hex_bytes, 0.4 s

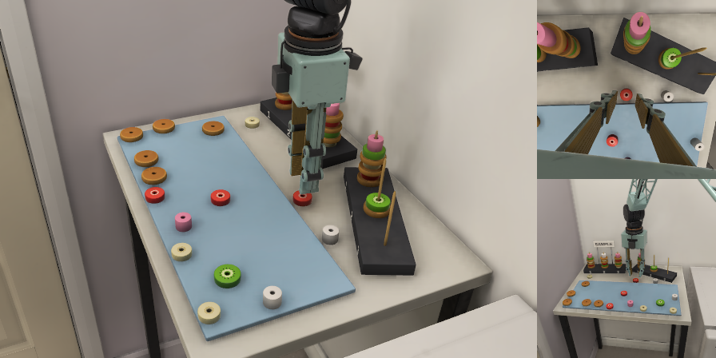R 77 593 849, 0 100 0, 26 0 -97, 46. Camera 659, 1 58 81, 100 -2 0

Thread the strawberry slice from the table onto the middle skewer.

7FC7FD9C4800800800CDE
